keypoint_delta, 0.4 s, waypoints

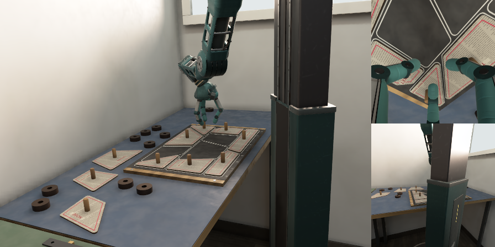R 66 381 1395, -1 100 1, -96 -1 28, 47, tips 0 -32 152, 28 16 153, -27 16 152. Base. Camera 1287, -2 27 96, 100 6 0

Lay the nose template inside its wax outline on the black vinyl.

R351508482491500488508501506t500500500i500500499m500500500 B500500500
